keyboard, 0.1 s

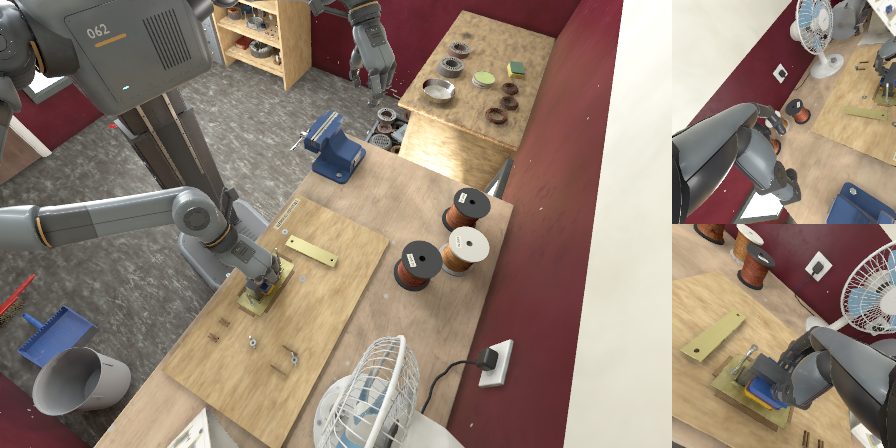R -138 693 276, -1 100 0, 88 1 -48, 21, tips 17 27 123, 25 64 125, 6 64 125, -13 42 56. L 89 455 609, 0 100 0, -52 0 85, 35, tips 17 -11 112, 27 -82 114, 6 -44 75, -13 -40 67. Camera 790, 4 86 51, 100 -5 0

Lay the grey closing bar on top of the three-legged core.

R> r1 thumb 0 -1 0 index 0 2 0 middle 0 2 0
